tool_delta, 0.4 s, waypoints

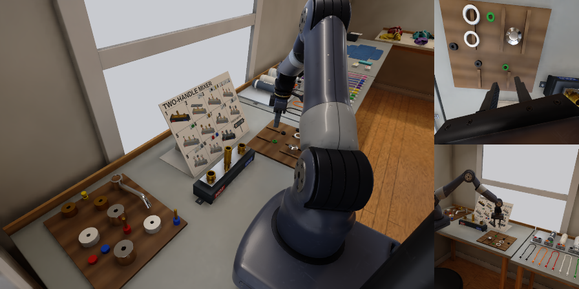R 274 538 872, 0 100 0, -25 0 -97, 35. Base. Camera 655, 2 61 79, 100 -3 0

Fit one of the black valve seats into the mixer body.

R543429551500500538500 B500500500
